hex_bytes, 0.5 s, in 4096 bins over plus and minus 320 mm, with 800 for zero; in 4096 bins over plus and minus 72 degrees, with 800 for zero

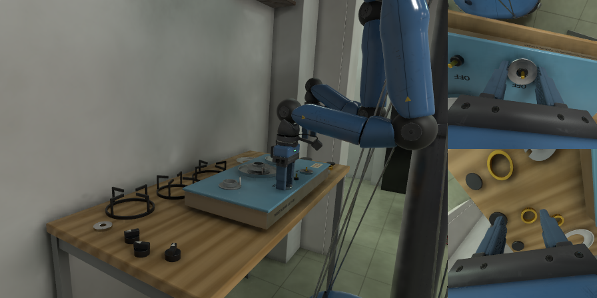R 400 243 1438, -1 100 1, -74 0 -67, 57. L 194 310 928, 0 100 0, -55 0 -84, 46. Base. Camera 394, 0 22 98, 100 -2 0

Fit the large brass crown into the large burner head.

8008008008008008006607FF8017FD8008008005F4800800800
